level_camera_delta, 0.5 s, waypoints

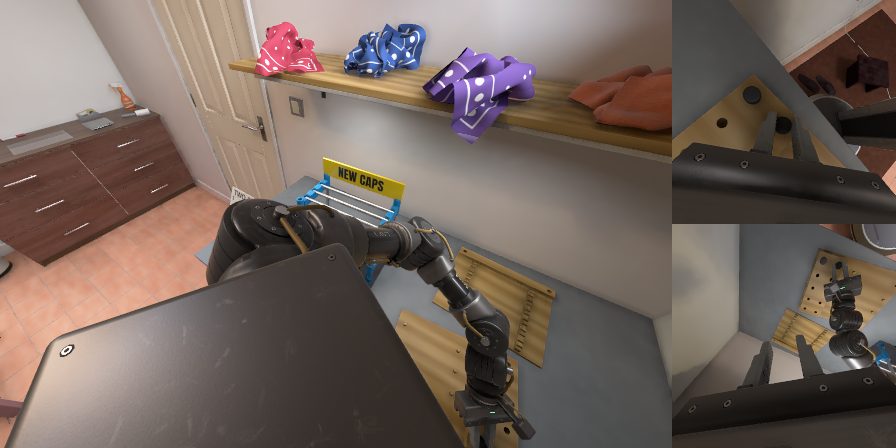R 417 320 -3, 35 91 24, -94 34 6, 33. L 331 742 14, 5 81 -58, -100 0 -9, 22. Base. Head 66 45. Camera 786, -1 71 70, 100 1 0

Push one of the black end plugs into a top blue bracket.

R500500500 L492451515500500500478 B500500500 E499500
